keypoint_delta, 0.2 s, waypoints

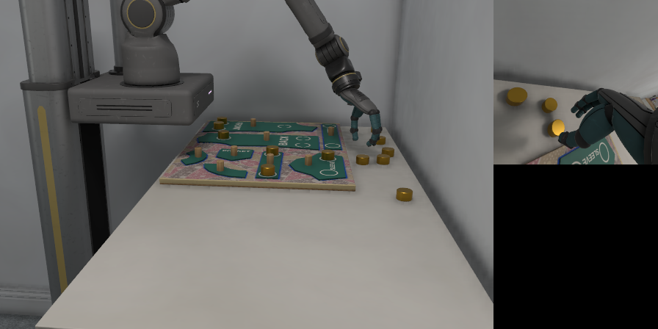R 268 304 1133, 0 100 0, 55 0 -83, 39, tips 13 14 105, 17 65 106, 3 65 105. Base. Camera 365, 0 31 95, 100 0 0

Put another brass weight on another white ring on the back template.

R500518500503501497498501505t499500500i500500500m500501500 B500500500
